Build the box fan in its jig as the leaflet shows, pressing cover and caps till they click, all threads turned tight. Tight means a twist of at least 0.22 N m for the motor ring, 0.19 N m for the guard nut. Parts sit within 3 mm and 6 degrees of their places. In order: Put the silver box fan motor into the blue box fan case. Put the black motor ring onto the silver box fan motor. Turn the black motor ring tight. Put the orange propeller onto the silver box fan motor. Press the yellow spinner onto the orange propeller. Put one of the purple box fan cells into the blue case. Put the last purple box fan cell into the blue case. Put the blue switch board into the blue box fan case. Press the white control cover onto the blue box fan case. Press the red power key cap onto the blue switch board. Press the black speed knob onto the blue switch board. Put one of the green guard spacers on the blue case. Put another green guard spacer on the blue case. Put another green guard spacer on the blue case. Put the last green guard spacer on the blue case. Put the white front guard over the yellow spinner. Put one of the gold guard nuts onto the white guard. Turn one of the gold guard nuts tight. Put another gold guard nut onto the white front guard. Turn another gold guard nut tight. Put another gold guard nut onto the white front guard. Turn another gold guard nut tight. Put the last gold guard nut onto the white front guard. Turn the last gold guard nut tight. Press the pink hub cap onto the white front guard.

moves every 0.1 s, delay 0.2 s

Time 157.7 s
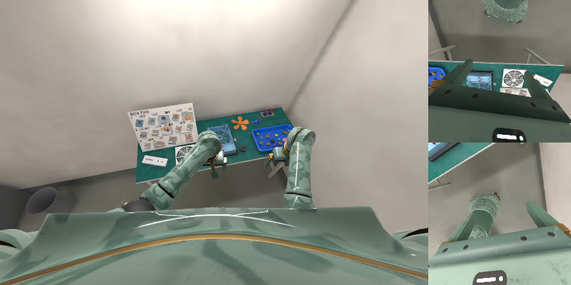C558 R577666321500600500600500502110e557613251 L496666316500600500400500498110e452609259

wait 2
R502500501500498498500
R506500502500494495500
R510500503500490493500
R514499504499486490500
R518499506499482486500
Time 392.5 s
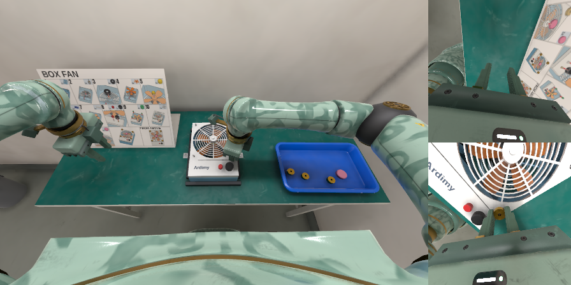C558 R518623311500600501556499583022e589564300 L414609306500600500504500600036e368554250

R500500500500560501500
R500500500500559501500
R500500500500560501500e500495502
R500500500500559501500
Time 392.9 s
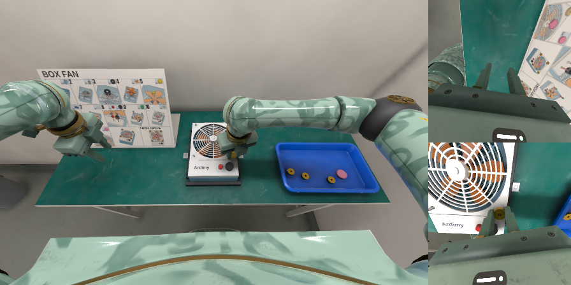C558 R518623311500600501600500507022e589560301 L414609306500600500504500600036e368554250

R501500500501555501500
R501500500501534501500
R501500500500513500500
hold
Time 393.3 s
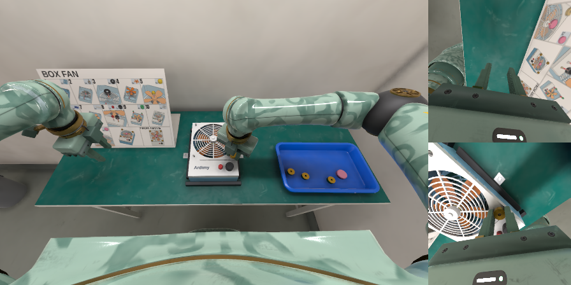C558 R518623311500600501578500438022e589557302 L414609306500600500504500600036e368554250

hold
R501500500500499500510
hold
hold
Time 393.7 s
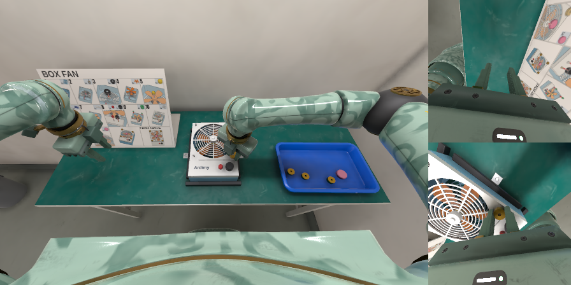C558 R518623311500600501577500436027e589557302 L414609306500600500504500600036e368554250

hold
R500500500500496500500
R500500500500476500500
R500499499500455500500
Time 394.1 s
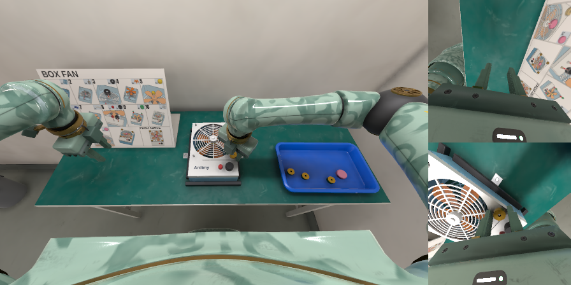C558 R518623311500600501579500438032e589557302 L414609306500600500504500600036e368554250

R500499499500446500500e501509496
R500499500500443500500
R500500500500443499500
R500500500501443499500
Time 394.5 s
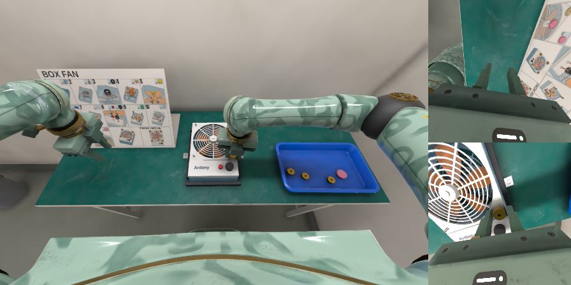C558 R518623311500600500600500508032e589561301 L414609306500600500504500600036e368555250

R499500499500443500500e500510497
R500500499500443500500
R501500499500443499500
R500499500501443499500
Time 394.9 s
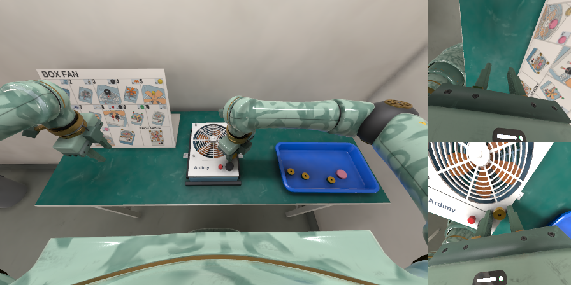C558 R518623311500600500559500581032e589564299 L414609306500600500504500600036e368554250

R500500500500443499500e499509496
R500500500500443499500
R500500500500443500500
R500499499500444500500
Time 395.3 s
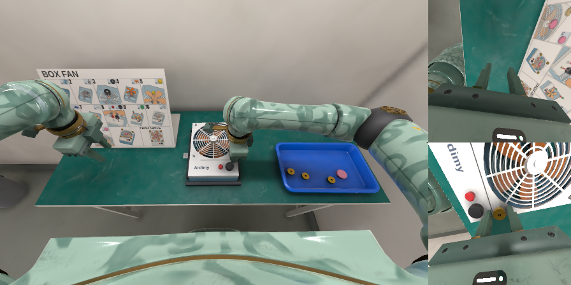C558 R518623311500600501477499597032e589567298 L414609306500600500504500600036e368554250

R500499499500443499500
R500500499500443499500e498510496
R500500500500443500500
R500500500500443500500
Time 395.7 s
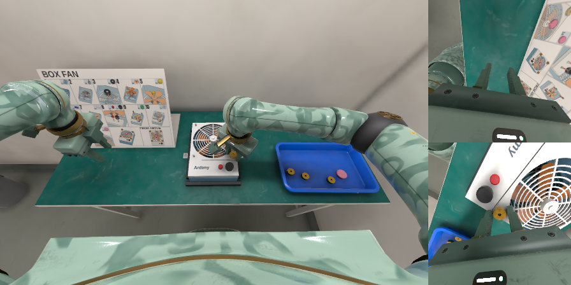C558 R518623311500600501412500547032e589570297 L414609306500600500504500600036e368554250

R500499500501444500500
R500499499500443500500
R500500499500442499500e498510494
R500500500500447499500
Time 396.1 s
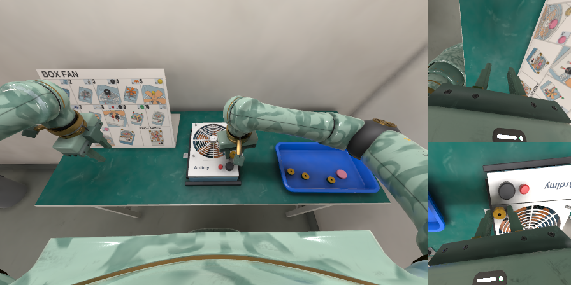C558 R518623311500600501407500464032e589573295 L414609306500600500504500600036e368554250

R500500500500467500500
hold
hold
R500500499500500500500
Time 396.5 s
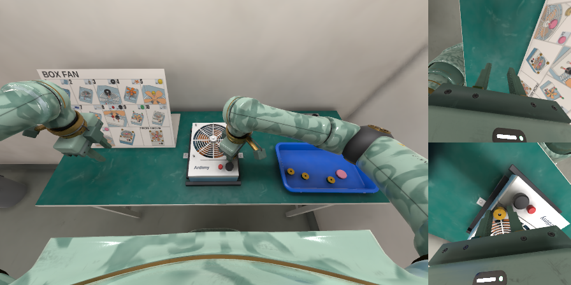C558 R518623311500600501437500423032e588576294 L414610306500600500504500600036e368555250

hold
R500500499500500500468
hold
hold
hold
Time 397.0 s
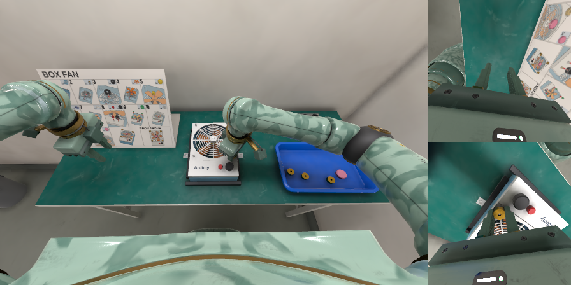C558 R518623311500600501437500423022e588576294 L414610306500600500504500600036e368555250

R501499500500504500500
R501499500500522500500
R501499500500542500500
R500499500500552500500e502494503
R500499500501553501500
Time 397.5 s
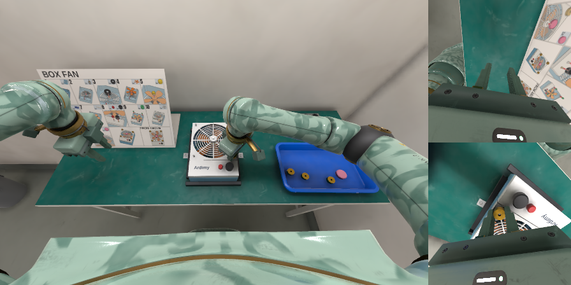C558 R518623311500600501421500439022e588574295 L414610306500600500504500600036e368555250

R500499500501552501500
R500499499500553501500
R500500499500554501500
R500500500500553501500e501495503
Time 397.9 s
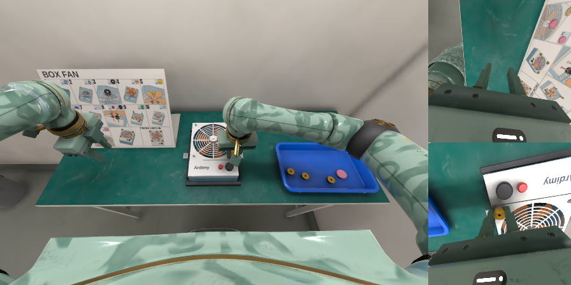C558 R518623311500600501401500514022e589571296 L414610306500600500504500600036e368555250

R500500500500553501500
R500500500500553501500
R500500500501553501500
R500500500501553501500e501496501
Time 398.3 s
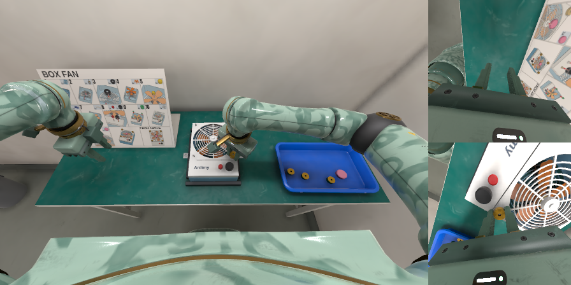C558 R518623311500600500441500581022e589568298 L414609306500600500504500600036e368554250

R500500500501553501500
R500500500501552501500
R500500500501554501500
R500500500500553501500
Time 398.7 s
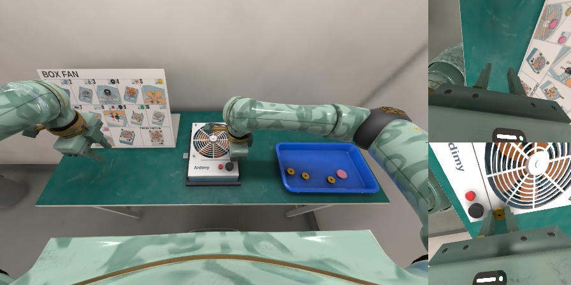C558 R518623311500600501517499599022e589565299 L414609306500600500504500600036e368555250

R500500500500553501500
R500500500500550501500e500497501
R500500500500532500500
R500500500500513500500
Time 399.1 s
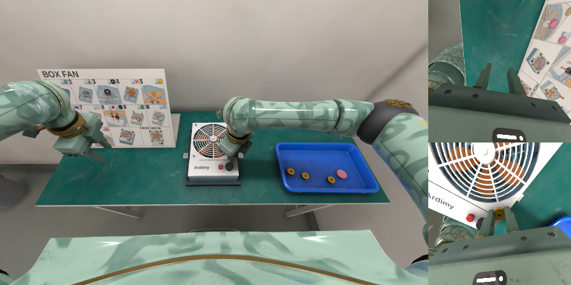C558 R518623311500600501582500558022e589562300 L414609306500600500504500600036e368555251

hold
hold
R500500500500501500516
hold
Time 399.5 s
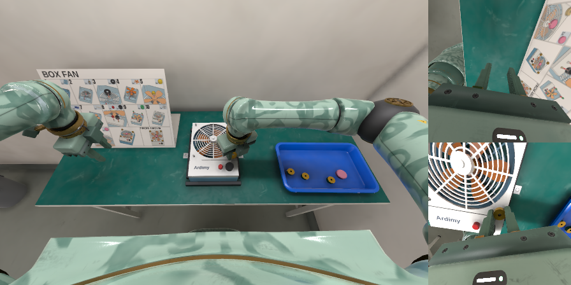C558 R518623311500600501591500542023e589562300 L414609306500600500504500600036e368555250

hold
hold
hold
hold
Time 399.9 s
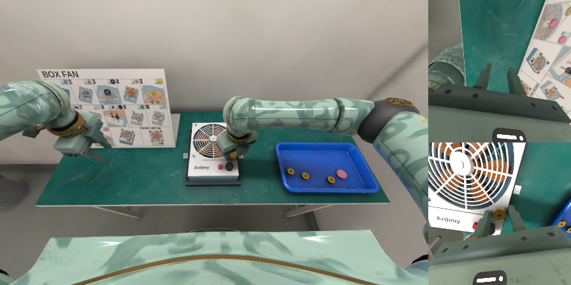C558 R518623311500600500591500541039e589562300 L414609306500600500504500600036e368555250

R500499500
R500495500
R502489499
R509484498500495500500
R518483496500487500500
R536491493500475500500
